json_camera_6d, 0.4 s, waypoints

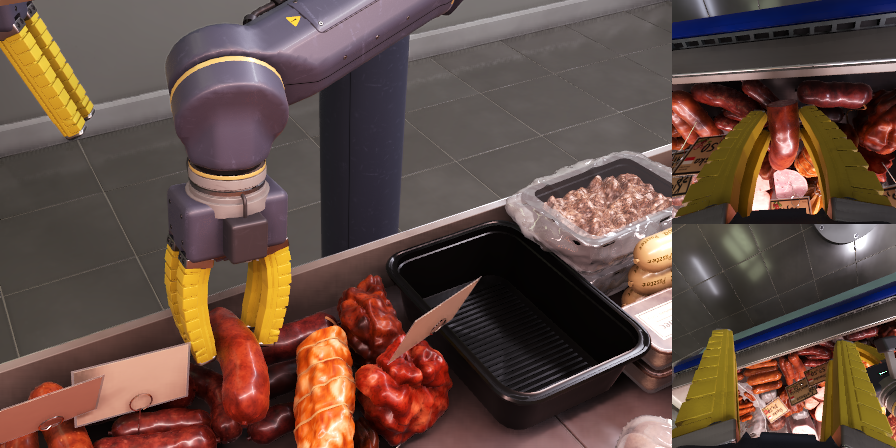R -303 -87 718, 0 80 60, 100 0 0, 110. L -99 105 729, -6 88 47, 87 -19 45, 38. Camera 587, 0 -80 -60
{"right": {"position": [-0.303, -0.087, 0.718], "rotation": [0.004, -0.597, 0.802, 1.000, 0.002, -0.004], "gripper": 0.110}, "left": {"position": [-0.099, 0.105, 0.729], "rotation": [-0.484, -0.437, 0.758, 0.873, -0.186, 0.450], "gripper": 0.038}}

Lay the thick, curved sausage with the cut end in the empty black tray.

{"right": {"position": [-0.303, -0.087, 0.718], "rotation": [0.004, -0.597, 0.802, 1.000, 0.002, -0.004], "gripper": 0.110}, "left": {"position": [-0.086, 0.019, 0.694], "rotation": [-0.484, -0.435, 0.759, 0.873, -0.186, 0.450], "gripper": 0.035}}
